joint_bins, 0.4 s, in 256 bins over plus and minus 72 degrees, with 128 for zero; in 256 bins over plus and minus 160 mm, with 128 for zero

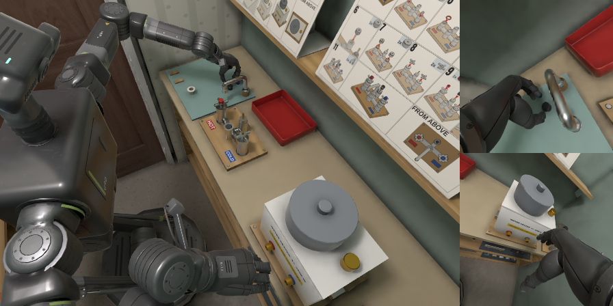R joints 88 82 -59 138 -102 86 -125, 362 -293 237, 0 0 -100, 100 0 0, 96, tips 15 -12 123, 21 106 124, 4 106 125, -13 107 122, -28 104 102. L joints 105 81 -116 99 57 -51 58, 487 502 67, 0 0 -100, -91 -42 0, 36, tips 15 -21 124, 24 -72 126, 7 -72 125, -9 -41 66, -21 -39 59. Torso joints 258. Base. Camera 347 -406 834, 8 56 -82, 99 -17 -2

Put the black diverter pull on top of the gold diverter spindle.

128 128 128 128 128 128 128 255 128 128 128 128 128 128 128 128 128 128 128 128 128 128 128 121 126 126 126 122 135 135 86 128 126 128 128 130 128 128 130 128 128 128 128 128 128 128 128 128 128 128
